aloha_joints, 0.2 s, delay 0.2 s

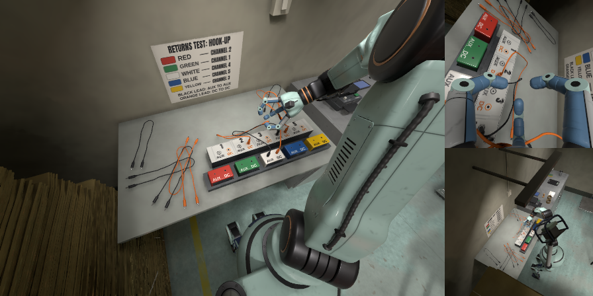R joints 39 18 111 50 79 -63, 385 -95 1059, 19 73 -65, 98 -12 16, 40, tips 0 -28 132, 25 14 133, -24 14 133. Torso joints 268. Base. Camera 38 189 1503, 51 -17 -85, -31 -95 0
[0.682, 0.307, 1.934, 0.870, 1.375, -1.091, 0.28, 0.000, -0.028, 0.132, 0.025, 0.014, 0.133, -0.024, 0.014, 0.133, 0.268, 0.000, 0.000, 0.000]

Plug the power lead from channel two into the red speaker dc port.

[0.618, 0.277, 1.730, 0.671, 1.300, -0.921, 0.29, 0.000, -0.029, 0.133, 0.024, 0.014, 0.133, -0.024, 0.014, 0.133, 0.268, 0.000, 0.000, 0.000]
